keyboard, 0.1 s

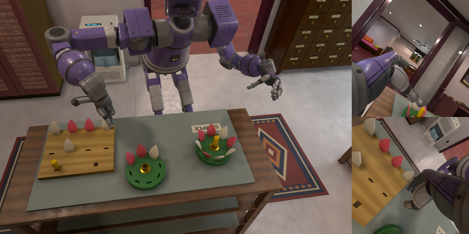R -249 774 659, 33 87 -36, -28 46 84, 31, tips 15 24 125, 23 70 126, 7 70 125, -10 40 66. L 383 666 772, -74 12 -66, -58 38 72, 96, tips 15 12 123, 21 -106 124, 4 -106 125, -13 -107 122. Base. Camera 1612, 2 74 67, 100 -3 0

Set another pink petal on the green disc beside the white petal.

R> a20 f1 w12 k1 e1 l1
